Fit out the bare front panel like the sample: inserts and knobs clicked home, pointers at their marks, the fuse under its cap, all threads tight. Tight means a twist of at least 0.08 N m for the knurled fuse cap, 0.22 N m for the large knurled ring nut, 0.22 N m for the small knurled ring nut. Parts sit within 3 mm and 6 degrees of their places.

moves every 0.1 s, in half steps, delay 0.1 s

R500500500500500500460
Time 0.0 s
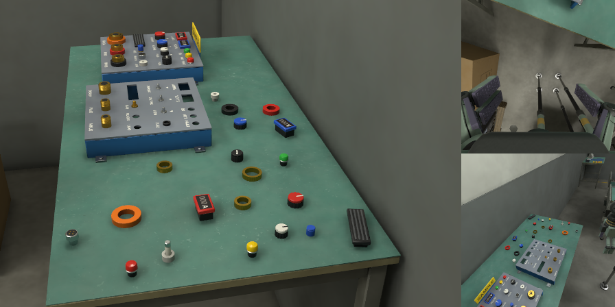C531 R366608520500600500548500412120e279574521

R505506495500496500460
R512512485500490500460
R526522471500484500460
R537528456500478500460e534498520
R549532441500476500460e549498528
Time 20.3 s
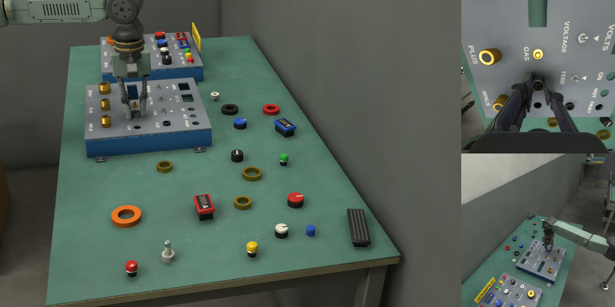C531 R444651542501600500598499519020e353594536

R500496498
hold
R500494498
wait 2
R500494498500500502511
hold
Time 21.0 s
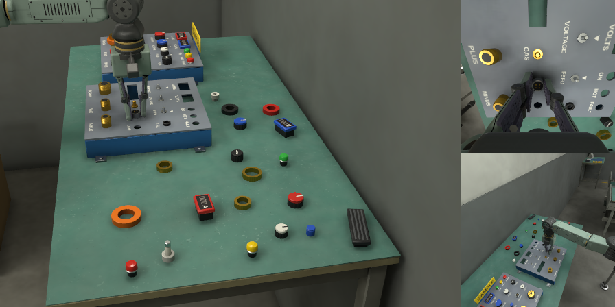C531 R444650542500600500598500518020e353594536

hold
hold
hold
hold
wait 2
R500486500500502500500
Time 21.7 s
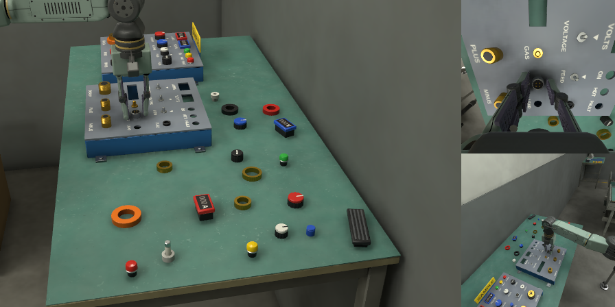C531 R444650541500600500598500518031e354593536

R500470502500504500500
R497446506500512500500
R493432511500520500540
R488426517500524500540
R483426522500524500540
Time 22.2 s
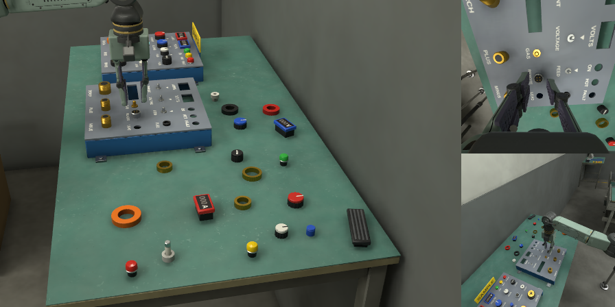C531 R443637543500600500600500508033e353587535

R481426526500524500540
R481426526500524500540
R483426524500524500540
R483426524500524500540
R483426524500524500540
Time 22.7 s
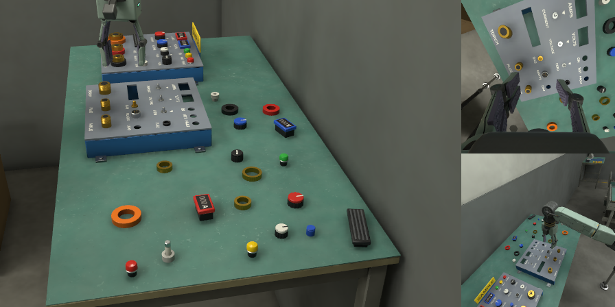C531 R438619549500600500599500487070e352580533

R483426522500524500540
R488438515500522500533
R493452511500516502500
R497476506500508502500
hold
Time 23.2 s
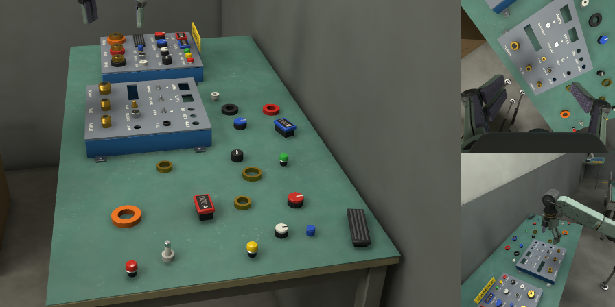C531 R435602554500600499595500468114e354573530

R500500500
hold
R500500498500500500460
R505508489500498500460
R509516475500494500460
R513524455500492500460
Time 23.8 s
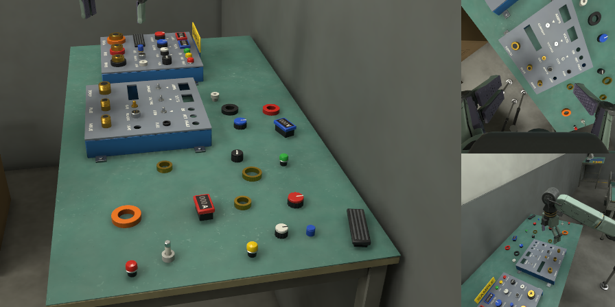C531 R435601553500600499594500467113e354573529

R519526438500490500460
R526530418500488500460
R529532407500488500460
R530534401500490500460
R530532403500490500460
